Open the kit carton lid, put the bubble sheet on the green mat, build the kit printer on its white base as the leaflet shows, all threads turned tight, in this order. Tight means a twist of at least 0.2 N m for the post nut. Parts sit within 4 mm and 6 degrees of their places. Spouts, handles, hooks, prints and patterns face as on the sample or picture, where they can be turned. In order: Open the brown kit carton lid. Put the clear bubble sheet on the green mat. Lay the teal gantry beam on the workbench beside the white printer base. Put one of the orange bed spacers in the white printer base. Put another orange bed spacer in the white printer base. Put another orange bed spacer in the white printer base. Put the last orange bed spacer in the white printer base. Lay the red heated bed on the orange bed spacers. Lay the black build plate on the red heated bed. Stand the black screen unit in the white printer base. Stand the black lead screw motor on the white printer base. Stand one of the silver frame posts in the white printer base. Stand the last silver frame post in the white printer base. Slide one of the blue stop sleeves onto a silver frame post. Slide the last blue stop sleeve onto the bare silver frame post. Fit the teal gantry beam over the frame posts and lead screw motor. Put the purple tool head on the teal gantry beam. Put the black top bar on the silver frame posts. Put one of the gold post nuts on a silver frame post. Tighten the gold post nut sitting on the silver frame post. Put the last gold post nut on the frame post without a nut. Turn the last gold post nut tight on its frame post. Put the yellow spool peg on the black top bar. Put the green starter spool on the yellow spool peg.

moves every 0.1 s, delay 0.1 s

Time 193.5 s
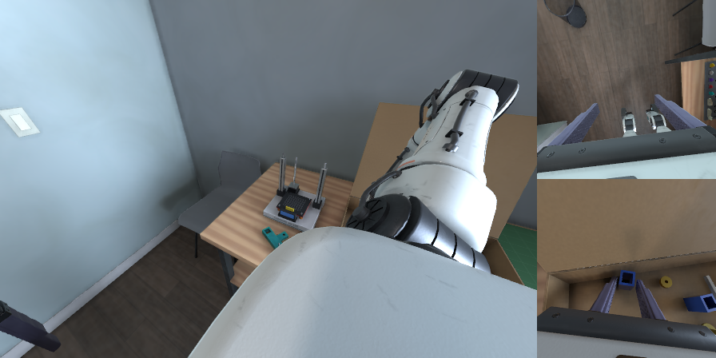C535 R612646381544581538568498426044e579520330 L394606257500600500550500587128e392550182 E440534

hold
hold
hold
hold
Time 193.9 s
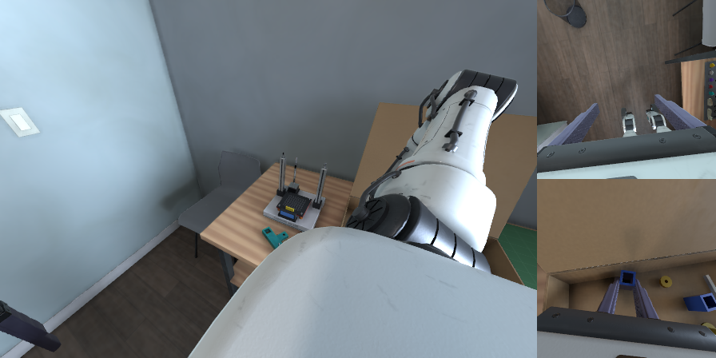C535 R612646381545581538567498426029e579520330 L394606257500600500550500587128e392550182 E440534

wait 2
R499497499
R499491499
R498479500
R496467500
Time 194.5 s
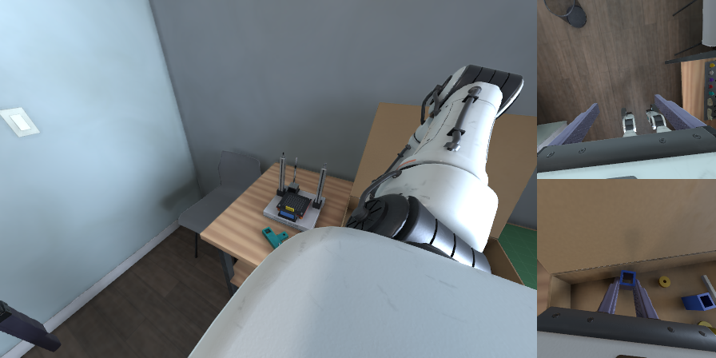C535 R612643381545581538567498426029e579519329 L394606257500600500550500587128e392550182 E440534

R495457500
R494453500e486460484
R493451501
R490450503
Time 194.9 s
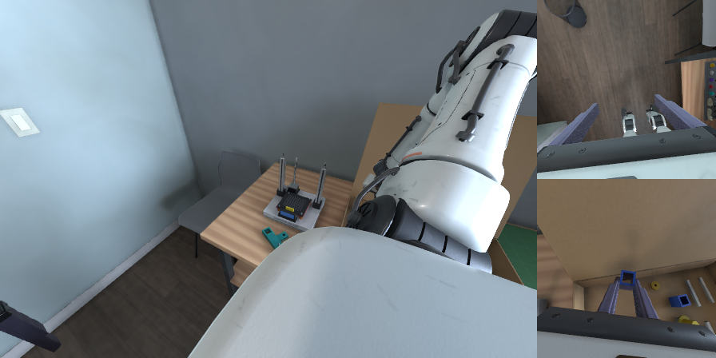C535 R609621381545581538567498426029e572499322 L394606257500600500550500587128e392550183 E440534

R482452506
R475457508
R475468509e450478502
R478478509e472487497
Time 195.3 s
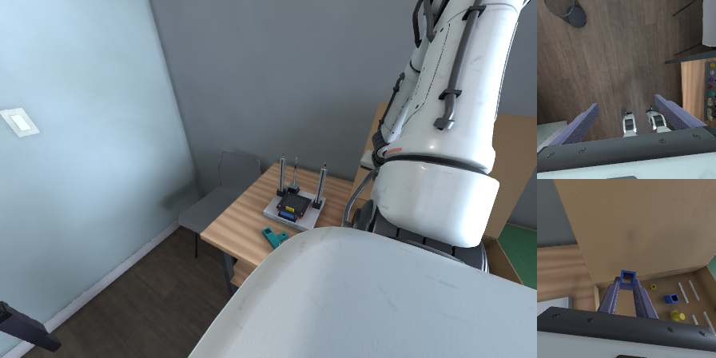C535 R601603384545581538567498426029e555487321 L394607257500600500550500587128e392550183 E440534

R480483508e506491484
R477482509500499500500e541497471
R468477511500498501500e548503471
R461474514500497501500e533505481
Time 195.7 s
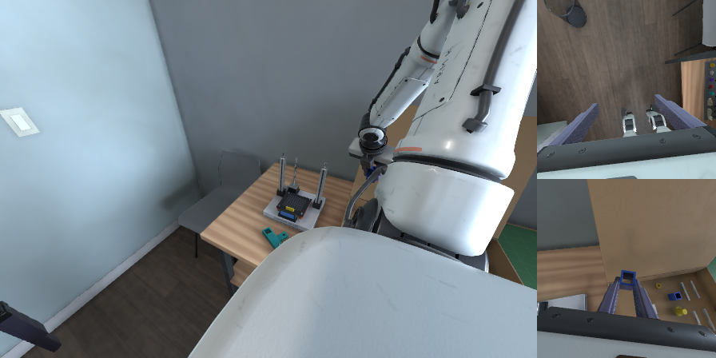C535 R588593389544581539568498427029e561483311 L394606257500600500550500587128e392550183 E440534

R456475517500496500500e523510493
R453479518500495500500e522516502
R453481518500495501500e521520510
R453482518500494501500e518524517
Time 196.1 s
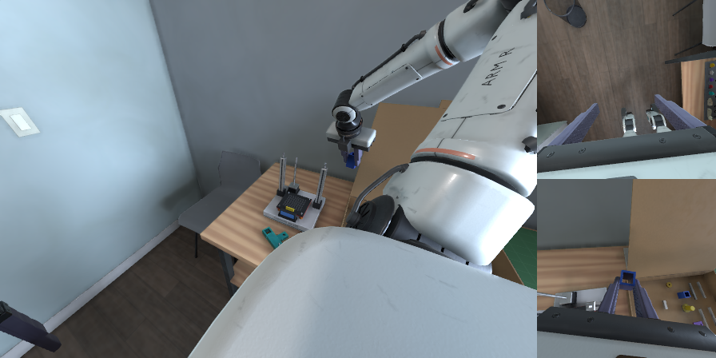C535 R567583396541582541573498432029e571490311 L394606257500600500550500587128e392550182 E440534

R452485518500494500500e510525523
R451487519500494500500e496518525
R451489519500494500500
R450491518501493500500
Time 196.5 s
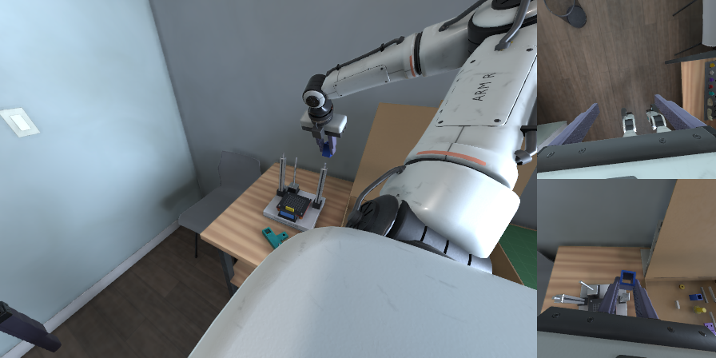C535 R548577403537582544579498438029e572497319 L394606257500600500550500587128e392550182 E440534

R449494519501493500500
R449497519501494501500
R448501519501494501500e468507524
R451506518501494500500e465505521
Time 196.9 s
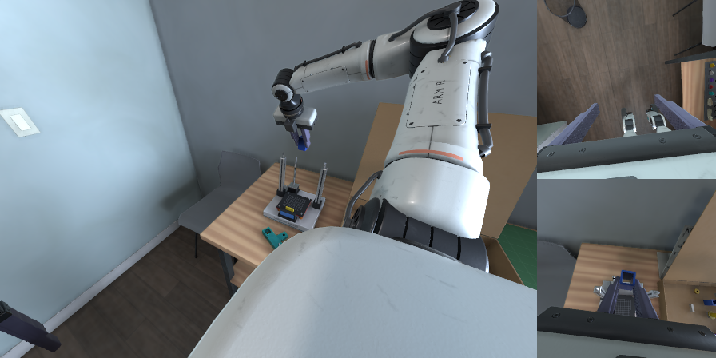C535 R523575413533582548584498446029e557501334 L394606257500600500550500587128e392550182 E440534

R460513514501495500500e470506517
R471516510501496501500e479507512
R484514506501497501500e489505506
R494510502500498501500
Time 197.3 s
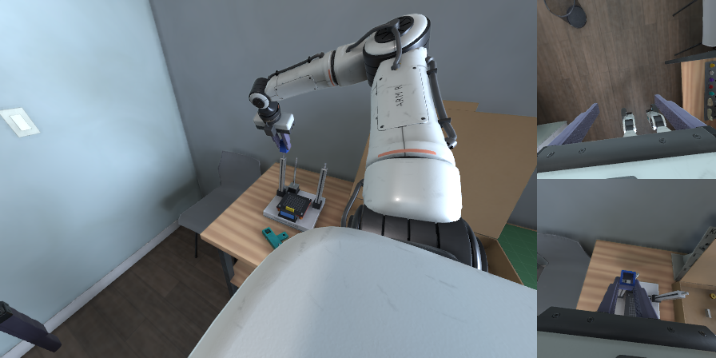C535 R510581417530581550587498451029e547504340 L394607257500600500550500587128e392550182 E440534

hold
R500501500
hold
hold
R502502501
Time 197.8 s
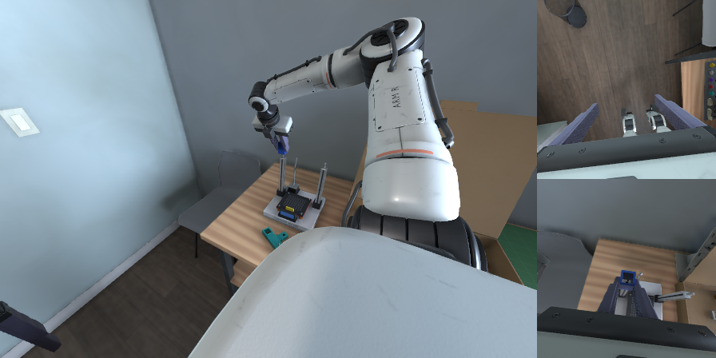C535 R510582417529581550588498452029e547505340 L394606257500600500550500587128e392550182 E440534

R503504501501500501500
R502508501
R501511500
R500511500
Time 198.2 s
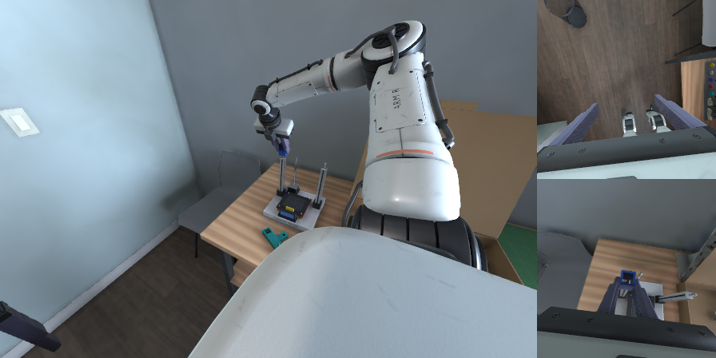C535 R510585418528581551588499452029e548506340 L394606257500600500550500587128e392550182 E440534

R500508500
hold
hold
hold
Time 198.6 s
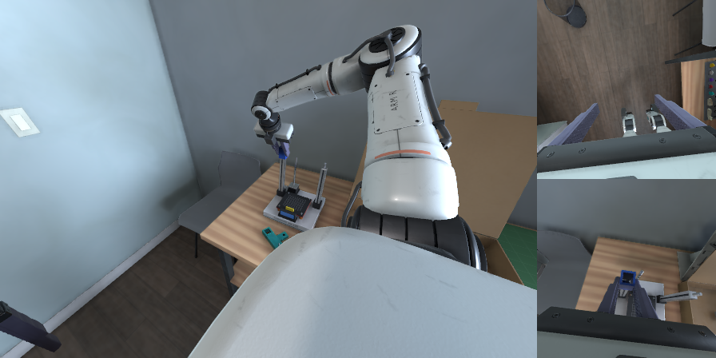C535 R511588418528581551588499452029e548507341 L394606257500600500550500587128e392550182 E440534

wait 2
R500501500
R500503500
R500505500
R500506500
R500505500
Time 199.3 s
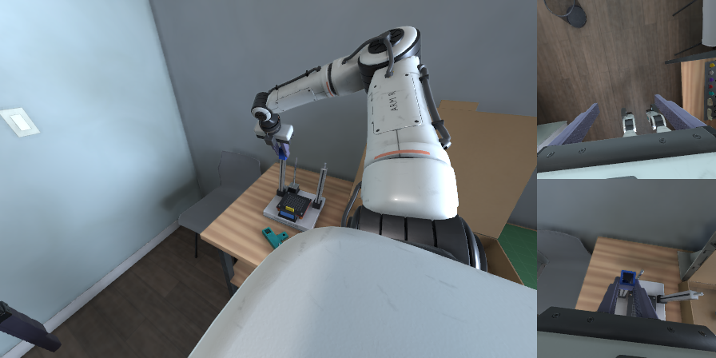C535 R511589418528581551588499452029e547508341 L394606257500600500550500587128e392550182 E440534

R500504500
hold
hold
hold
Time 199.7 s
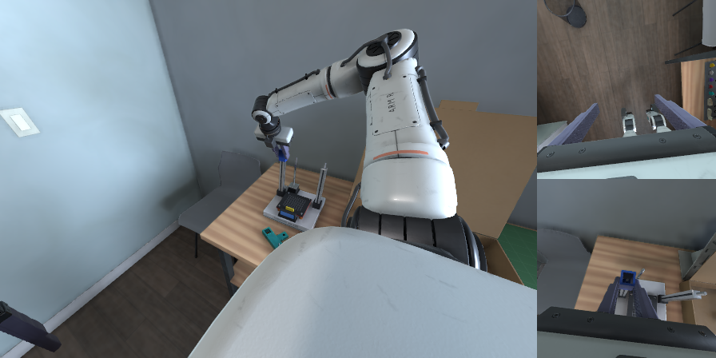C535 R511591418528581551588500452029e547508342 L394606257500600500550500587128e392550182 E440534

R500502499
R499505499
R499509499
R499513498
R499520498
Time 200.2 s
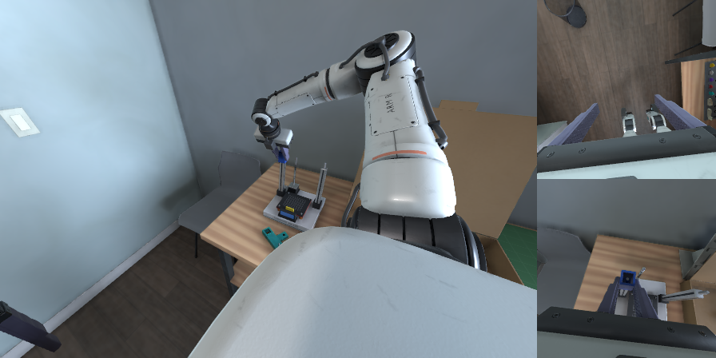C535 R510593417529581551588499452029e547509342 L394606257500600500550500587128e392550182 E440534

R500527499
R500529500
R500529500
R500529500e491510506
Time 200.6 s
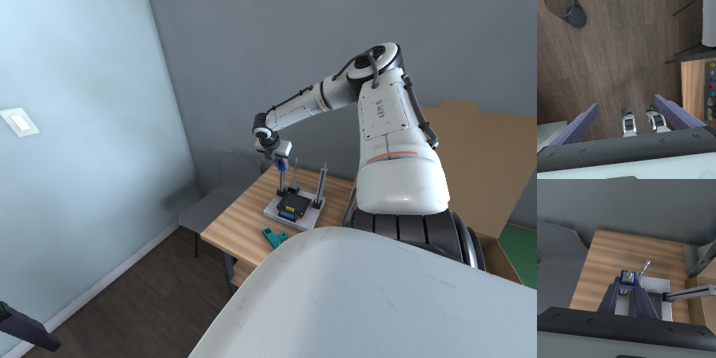C535 R510604417529581551588499452029e545513345 L394606257500600500550500587128e392550182 E440534

R500530500e491510506
R500529500e491511506
R500529499
R500529499
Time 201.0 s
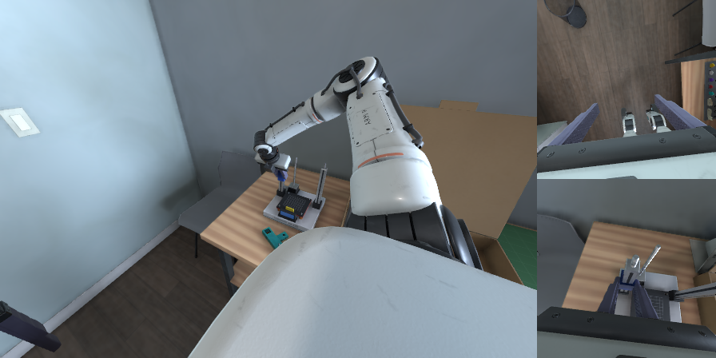C535 R510617417529581551588499452029e541518348 L394606257500600500550500587128e392550182 E440534

R500527499
R500521499
R500515499
R500510499
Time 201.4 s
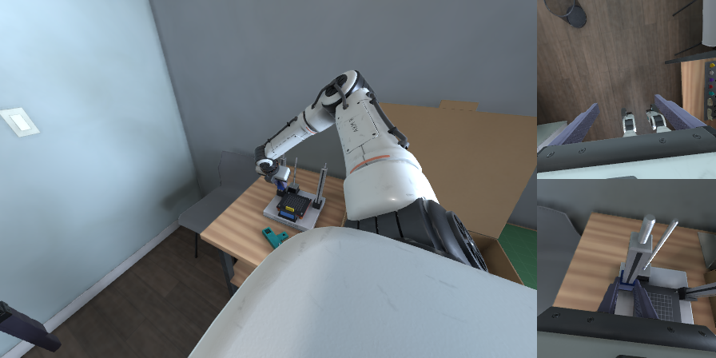C535 R510629417528581551588500452029e536523350 L394606257500600500550500587128e392550182 E440534

R500506499
hold
hold
R500504499499500500510
R500502499499500500509
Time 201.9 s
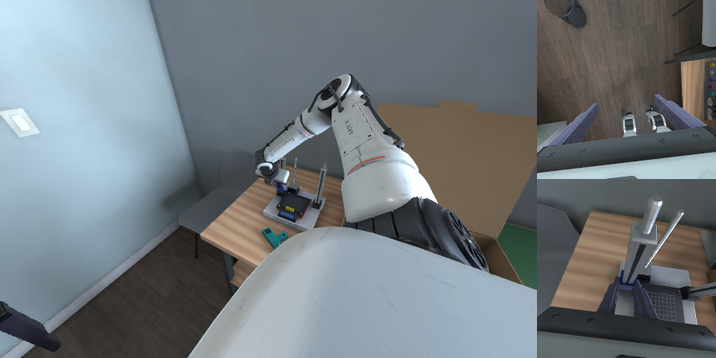C535 R510631417528581552588500452029e535524351 L394607257500600500550500587128e392550183 E440534

hold
hold
hold
hold
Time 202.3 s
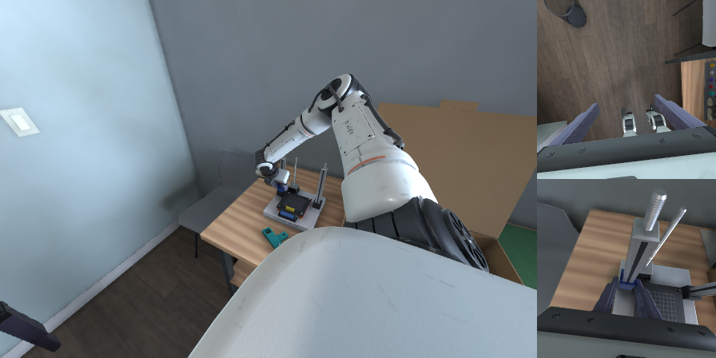C535 R510631417528581551588500452038e535524351 L394606257500600500550500587128e392550182 E440534

hold
hold
R499498498
R497496494
R492490486
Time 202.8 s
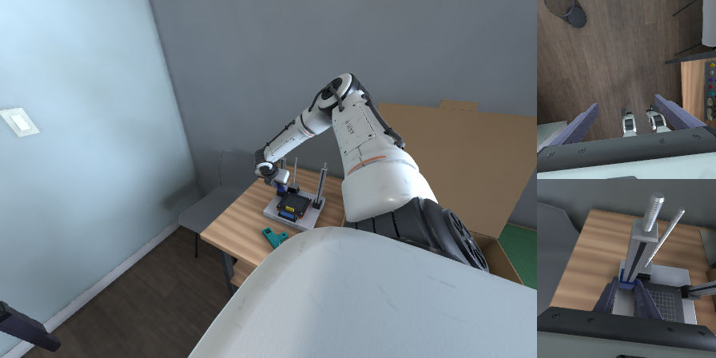C535 R510631416528581551588500452038e535524350 L394606257500600500550500587128e392550182 E440534

R489484478500501500506
R494481472499503501500
R505482468498506503500
R519486466497510504500e528488491
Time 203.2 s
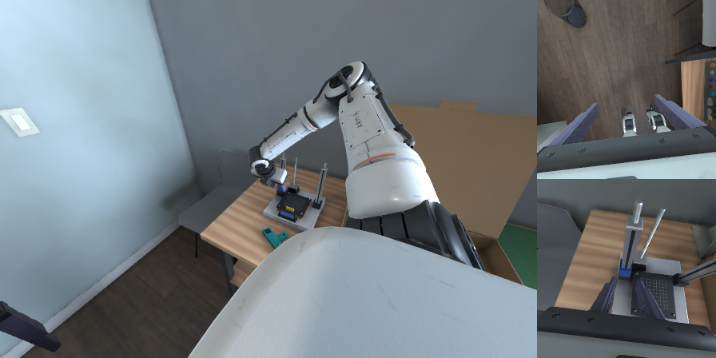C535 R508622404529582549585501448044e541518348 L394607257500600500550500587128e392550183 E440534

R531490464497512504500e531487488
R537493465497513503500e530486486
R541496467496514503500e525482483
R544497469496515503500e519478481
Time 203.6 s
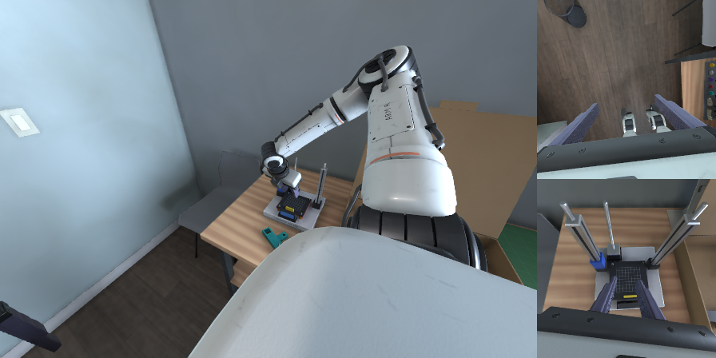C535 R523619388532586539574504433044e554511341 L394607257500600500550500587128e392550182 E440534

R545497471497516502500e515476480
R546498473497517502500
R546499474497517502500
R546499475497517501500
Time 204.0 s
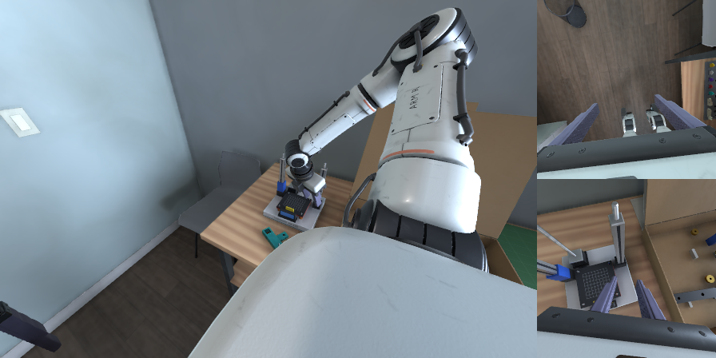C535 R540618378536589529558504418044e559503334 L394607257500600500550500587128e392550182 E440534

R547499476497517501500
R548500478497517501500
R548501479497517500500
R548501480498517499500
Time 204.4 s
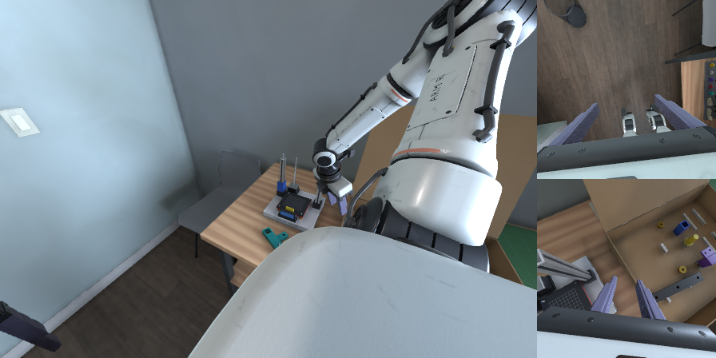C535 R561618367539591515535501406044e564496326 L394607257500600500550500587128e392550182 E440534

R548501481498517498500
R548501482498517498500
R548502483498517497500
R549503484498517496500
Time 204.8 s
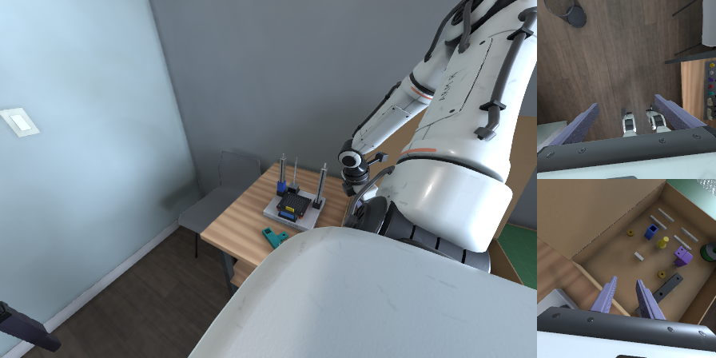C535 R585619357544590500505497400044e567494321 L394607257500600500550500587128e392550182 E440534

R549503485499517496500
R550504486499516496500
R550505487499515496500
R549506489499514495500
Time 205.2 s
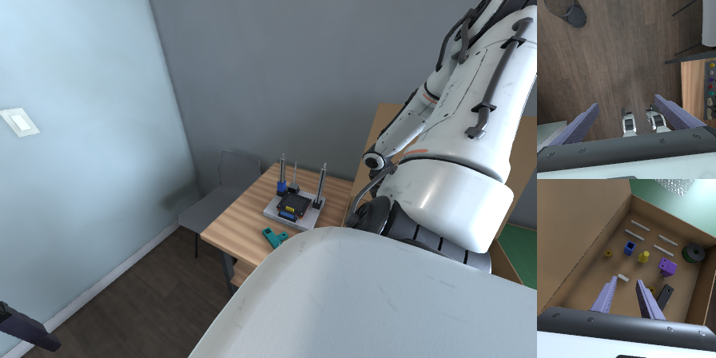C535 R608621351547587487480496402044e571498321 L394607257500600500550500587128e392550182 E440534

R549508490499514495500
R549511491500514494500
R547514492500512494500
R538517494500510495500
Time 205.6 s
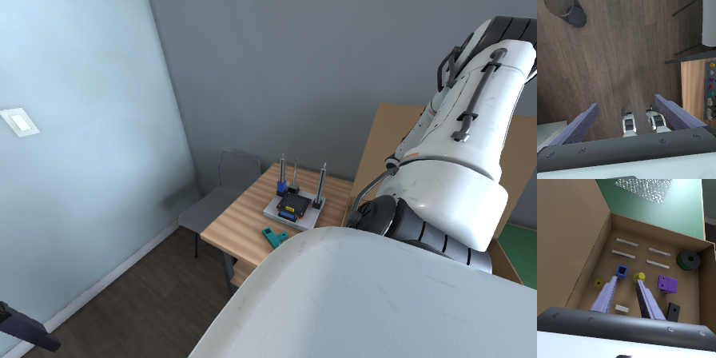C535 R627625347549584477462497408044e575505324 L394607257500600500550500587128e392550182 E440534

R528519497500508496500
R516516499500505497500
R506511500500503498500
R502506500
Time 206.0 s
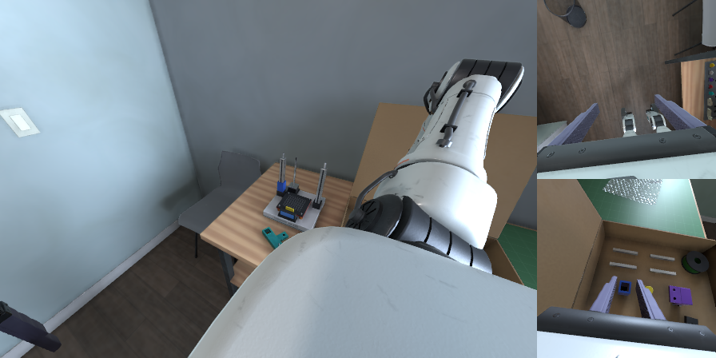C535 R637633346551581471451499413044e577517330 L394606257500600500550500587128e392550182 E440534

hold
hold
hold
R499504500
R499510500
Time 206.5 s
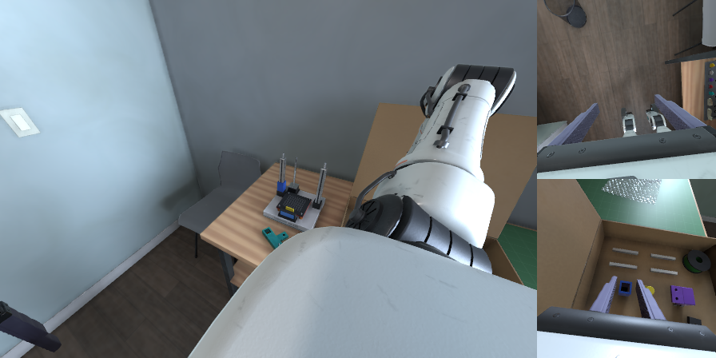C535 R638633346551581471451499413044e577518330 L394607257500600500550500587128e392550182 E440534

R499517500
R500521501
R500518500
R500512500
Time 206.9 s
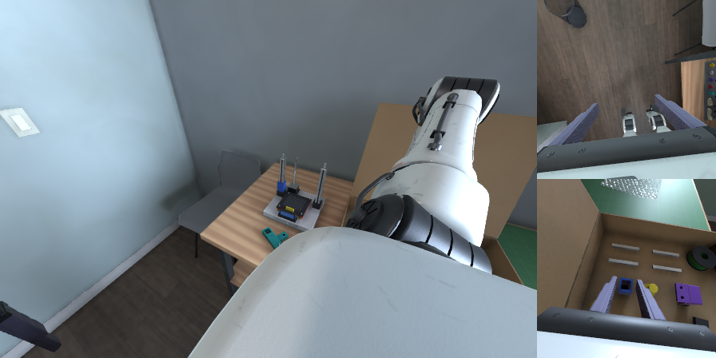C535 R637640346551581471451499413044e577523333 L394607257500600500550500587128e392550182 E440534

R500506500
R500502500
hold
R500500500500500500474
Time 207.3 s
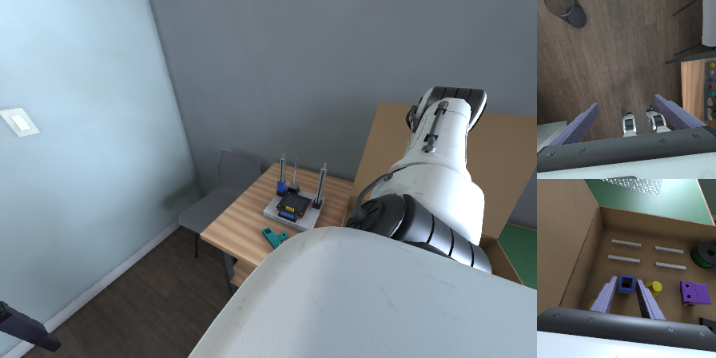C535 R637644346551581471451499413044e577526334 L394607257500600500550500587128e392550182 E440534

hold
hold
hold
hold
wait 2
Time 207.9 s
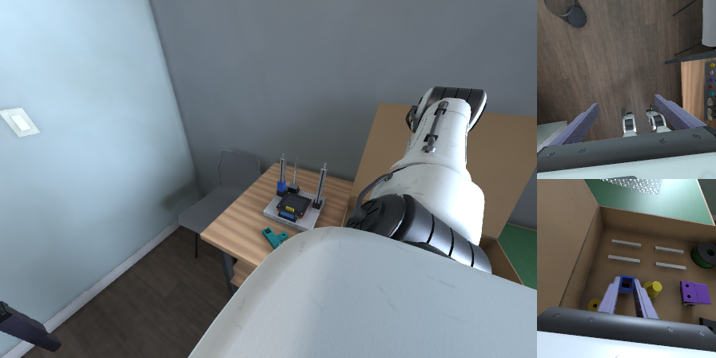C535 R637644346551581471451499413029e577526334 L394607257500600500550500587128e392550182 E440534

hold
R500497500
R500491500500499500500
R498478501500496501500
R494466504501492504500e501465484
R486458508501488506500
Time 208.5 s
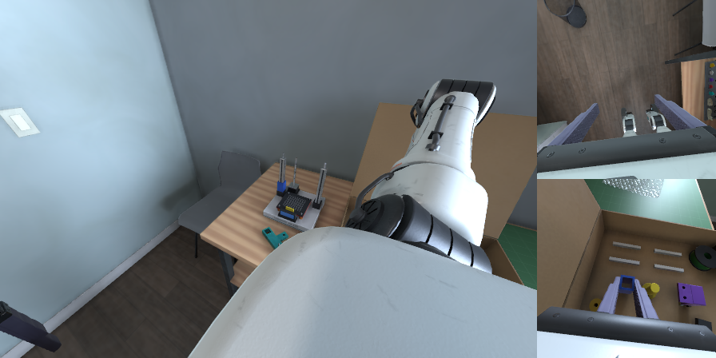C535 R636637346551582473455499411029e577516330 L394606257500600500550500587128e392550182 E440534

R478456513500485506500
R473459516500484506500
R471464517500483506500
R470468518500482505500
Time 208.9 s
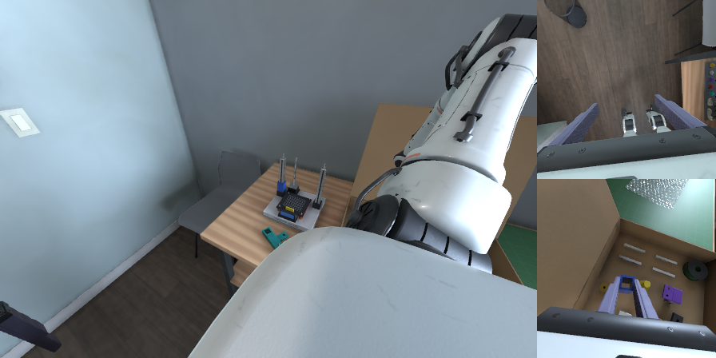C535 R628620351549586484474497403029e576502321 L394607257500600500550500587128e392550183 E440534

R469470519500482505500
R468472520501483504500
R469475518501483503500
R477483513501487502500
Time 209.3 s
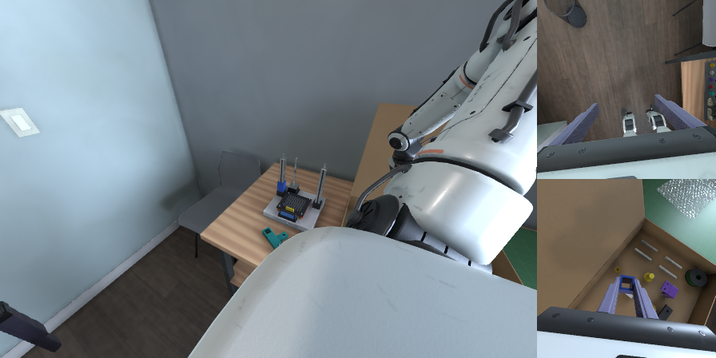C535 R613605361545589500505497400029e574490308 L394607257500600500550500587128e392550183 E440534

R485490509501492502500
R489493507501494502500
R490493507501495501500
R488494505500494501500e508503492
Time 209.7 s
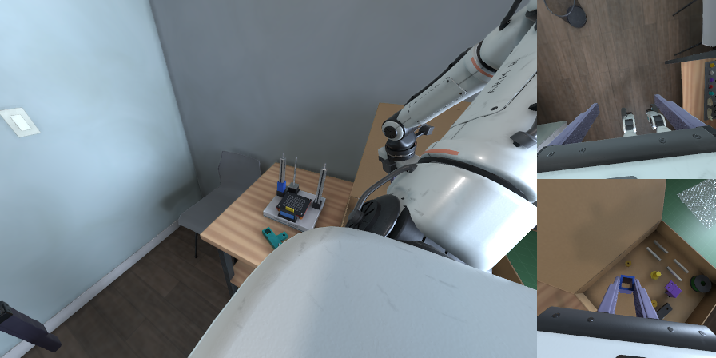C535 R606600365542590507519499402029e573488305 L394607257500600500550500587128e392550182 E440534

R487493506500493501500e533520480
R482488512501490500500e544532475
R474482518502486500500e533529482
R466479520502483499500e516516492
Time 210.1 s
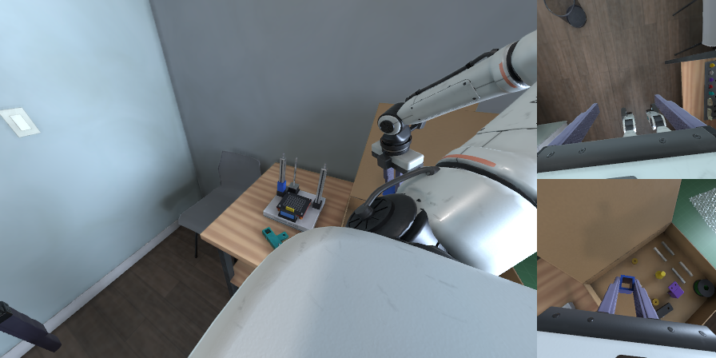C535 R600596368541591512529500404029e585496298 L394607257500600500550500587128e392550183 E440534

R464479521503482499500e511514498
R463481522503481499500e514522503
R463482522503481498500e515529509
R462482523503482497500e507520515
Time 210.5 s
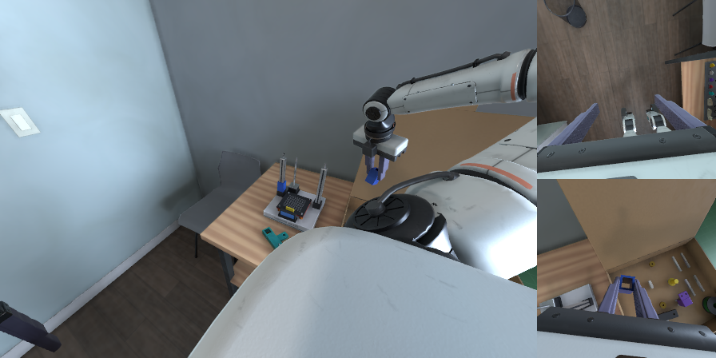C535 R584587378537589526554502416029e592504296 L394607257500600500550500587128e392550183 E440534

R459482524503483497500e497507519
R457484524504483496500e491501522
R456486525504482495500
R458491524504484496500
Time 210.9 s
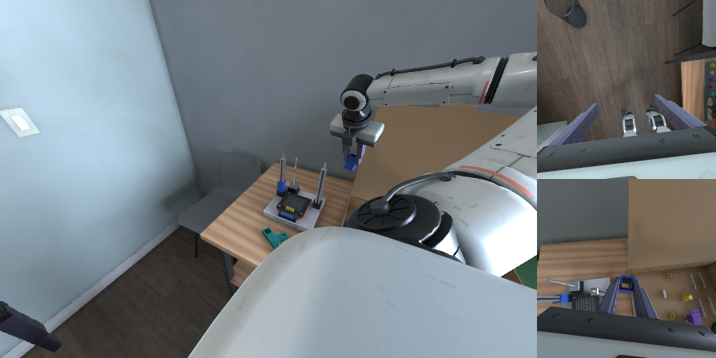C535 R564578389532585542577502437029e591509307 L394607257500600500550500587128e392550183 E440534

R462498521503487497500
R474503514502491497500
R488506507502495498500
R496505503
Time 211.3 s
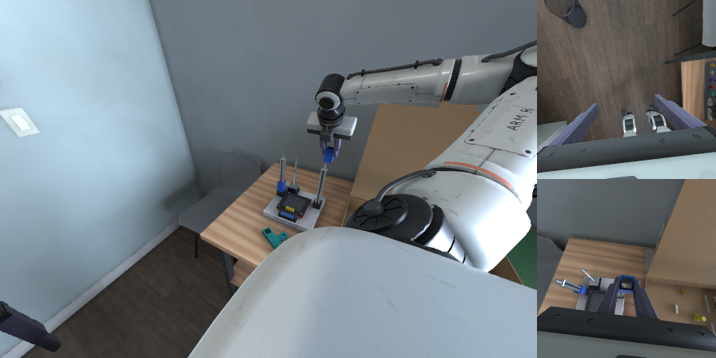C535 R551577397529582549587499450029e587510314 L394607257500600500550500587128e392550182 E440534

hold
R500501500
hold
hold
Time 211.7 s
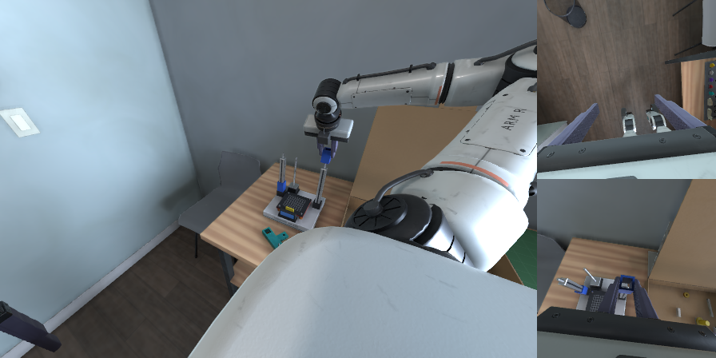C535 R549579398528581551588500452029e586511315 L394607257500600500550500587128e392550182 E440534

R500502499
R500505499
R500509500
R501513500
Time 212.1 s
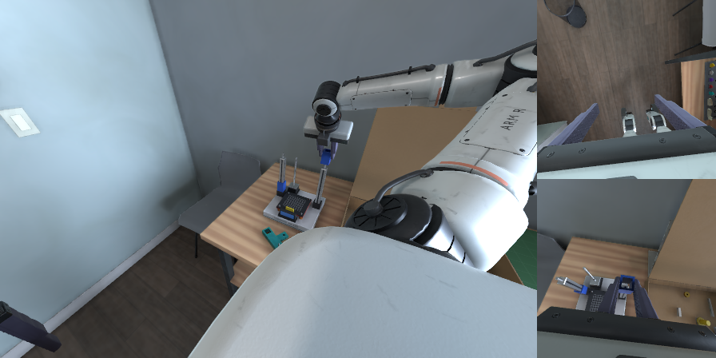C535 R549580397528581551588500452029e586511315 L394607257500600500550500587128e392550182 E440534

R501512499
R500508500
R500504500
R500502500
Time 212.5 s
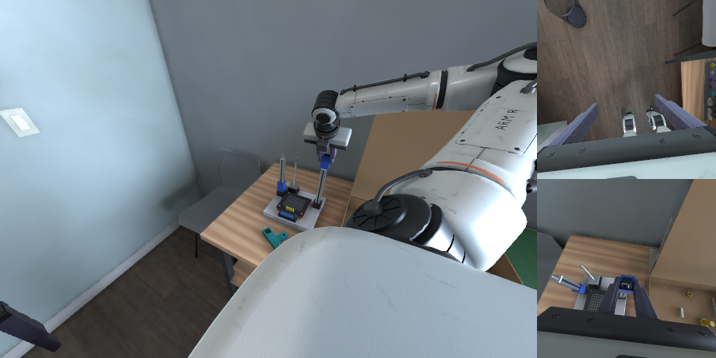C535 R550585397528581551588500452029e586512316 L394607257500600500550500587128e392550182 E440534

hold
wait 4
R500502500
R500505500
R500506500
